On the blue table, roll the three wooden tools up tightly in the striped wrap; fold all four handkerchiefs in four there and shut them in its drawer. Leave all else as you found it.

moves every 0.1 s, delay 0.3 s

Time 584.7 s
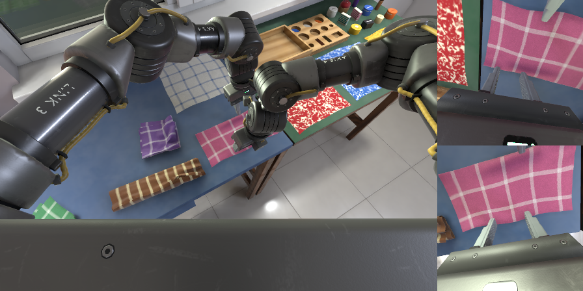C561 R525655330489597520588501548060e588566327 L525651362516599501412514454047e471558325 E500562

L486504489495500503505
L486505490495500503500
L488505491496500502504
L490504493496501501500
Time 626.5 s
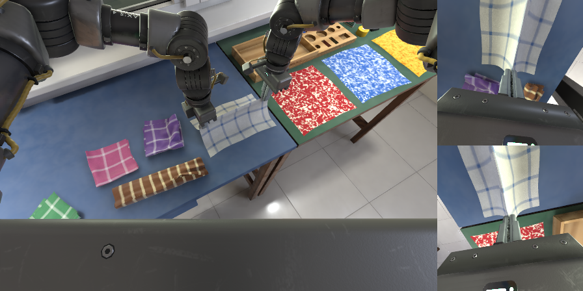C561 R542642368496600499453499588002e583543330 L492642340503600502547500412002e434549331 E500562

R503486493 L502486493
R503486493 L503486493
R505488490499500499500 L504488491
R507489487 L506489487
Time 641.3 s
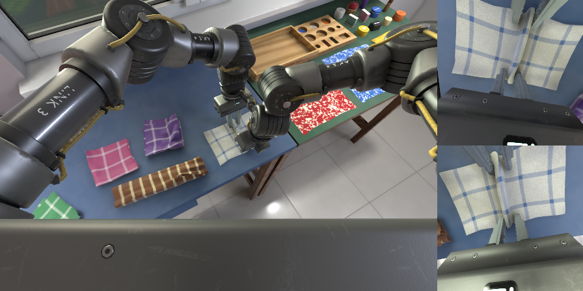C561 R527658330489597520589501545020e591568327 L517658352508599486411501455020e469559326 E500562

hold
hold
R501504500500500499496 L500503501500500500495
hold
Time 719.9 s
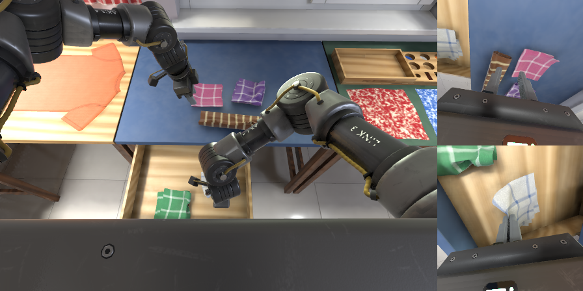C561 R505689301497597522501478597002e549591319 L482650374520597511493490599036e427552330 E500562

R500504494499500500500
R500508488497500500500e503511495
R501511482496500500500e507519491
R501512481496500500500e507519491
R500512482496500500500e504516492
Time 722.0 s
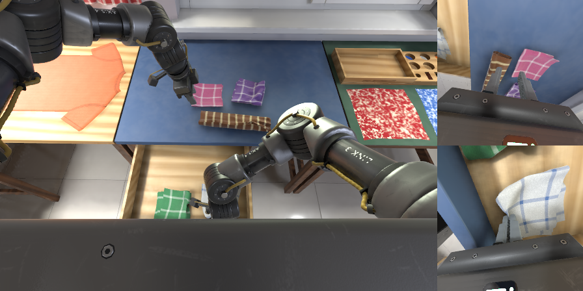C561 R505701283496600509502491600003e552605311 L482650374520597511493490599036e427552330 E500562

R500499499497500500500
R500499499495500500500
R500498499493500500500
R500496498493500500500
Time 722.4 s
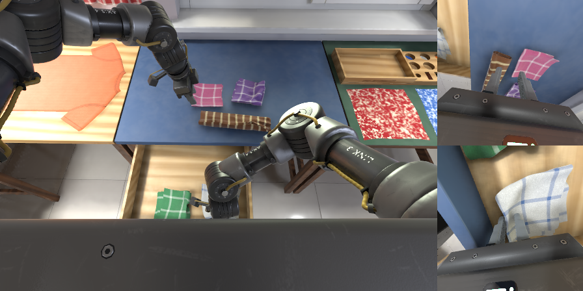C561 R505701283496600505502495600020e553604312 L482650374520597511493490599036e427552330 E500562

R501495497494500500503
R500494495496500500500
R500492496497500500500
R499490496
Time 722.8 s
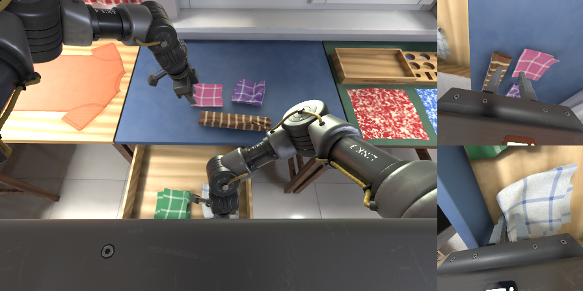C561 R505700282496600497502503600020e555604313 L482650374520597511493490599036e427552330 E500562

R500489498
R500487499
R500484500500500500503e497489507
R501479504501500500500e497484509
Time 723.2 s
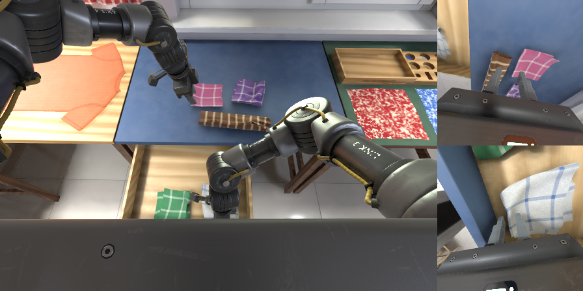C561 R505697281496600493502507600023e556602314 L482650374520597511493490599036e427552330 E500562

R502474509502500500500
R503468516503500500500
R503467520504500500504
R503470520504500500500
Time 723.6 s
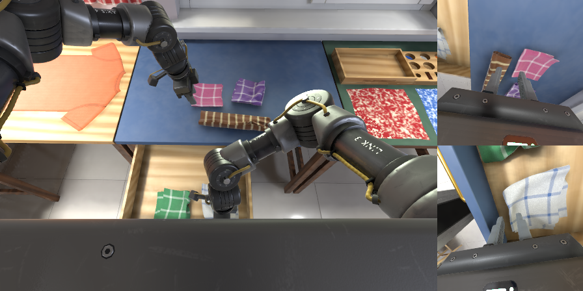C561 R505691281496600493502507600026e555598316 L482650374520597511493490599036e427552330 E500562

R503476516503500499500e496472512
R502486509e495480508
Re496489504
R500499500500500500500
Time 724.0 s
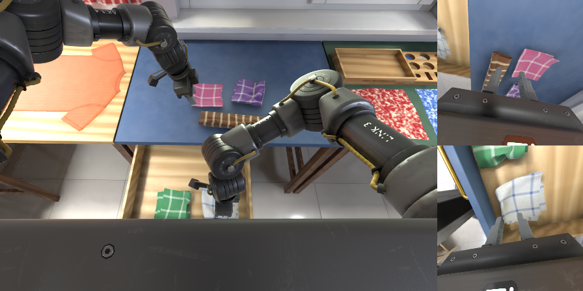C561 R506679288496600499502502600030e556589321 L482650374520597511493490599036e427552330 E500562

hold
R500500500
R501505505501500500493
R502512514503500499500
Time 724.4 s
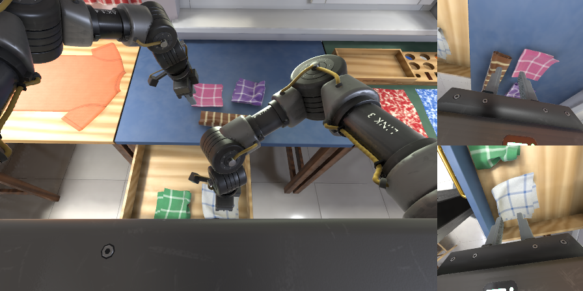C561 R507675291497600500502500600030e555583324 L482650374520597511493490599036e427552330 E500562

R503519523505500498500
R504523529507500498493
R504525530507500498493
R504525529507500499493
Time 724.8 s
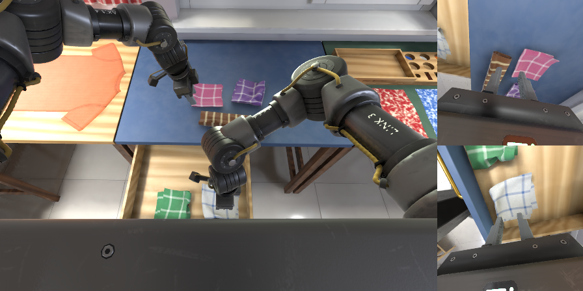C561 R507677293497600501501499600026e556584323 L482650374520597511493490599036e427552330 E500562

R503523524505500499494
R504521520505500500496
R503520517504500500497
R502520515503500500500
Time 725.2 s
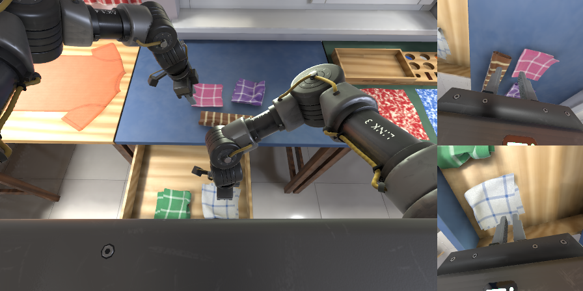C561 R508687304500599510501490599012e556588322 L482650374520597511493490599036e427552330 E500562

R501518513503500500497e498506497
R501515510
R501513506
R501511503
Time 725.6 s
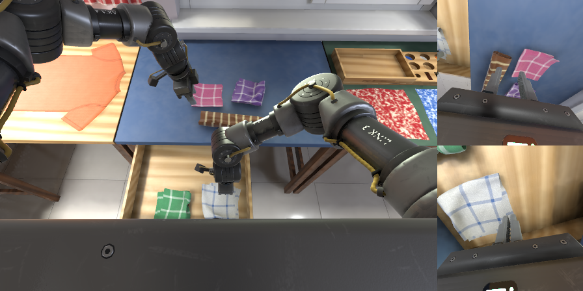C561 R509695312500599515501485599004e557592320 L482650374520597511493490599036e427552330 E500562

R500509500
R500507500
R499506500
R500505500
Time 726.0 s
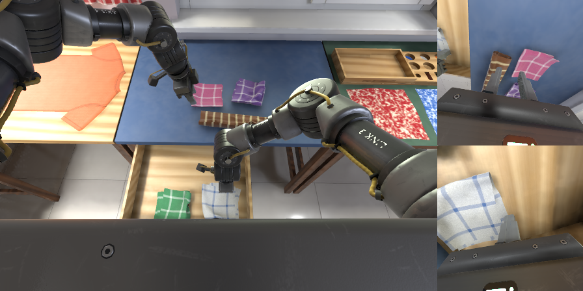C561 R510701314500599517501483599000e557594319 L482650374520597511493490599036e427552330 E500562

R500504500
hold
hold
hold
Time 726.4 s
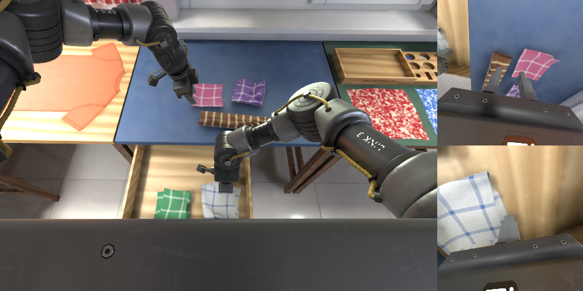C561 R510703315500599517501483599000e557596318 L482650374520597511493490599036e427552330 E500562

R501502500
R501501499
R503501498
R504501498
R505501497
R505501497e507505498
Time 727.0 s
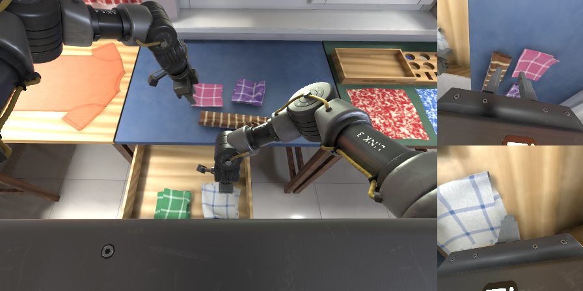C561 R510703315500599517501483599000e557596318 L482650374520597511493490599036e427552330 E500562

R505501497e509507497
R505501497e510507497
R505501497
R505501497
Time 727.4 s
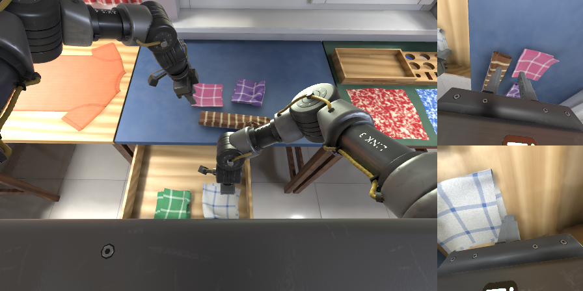C561 R511703314500599517501483599000e559597318 L482650374520597511493490599036e427552330 E500562

R505501497
R505501498
hold
R502501499
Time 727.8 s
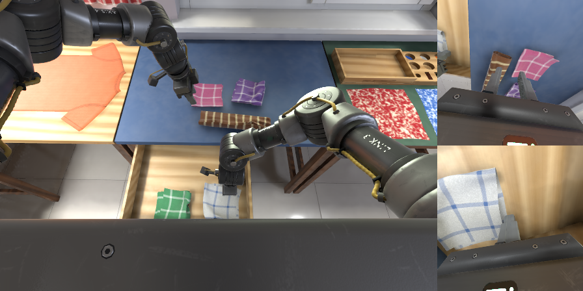C561 R513703313500599517501483599000e561598317 L482650374520597511493490599036e427552330 E500562

hold
hold
R501494500
R501487500
R500479501499500500500
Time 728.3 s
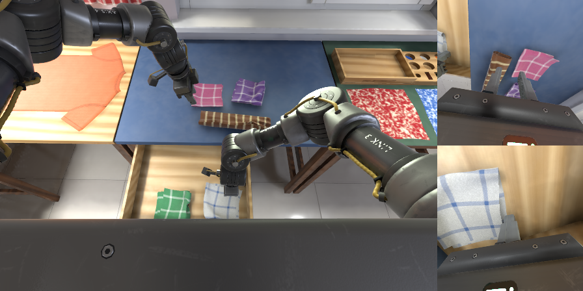C561 R514703312500599517501483599000e563598317 L482650374520597511493490599036e427552330 E500562

R501476501499500500507
R503471503498498500500
R506467504498495500510
R511462507498491500500e515468515
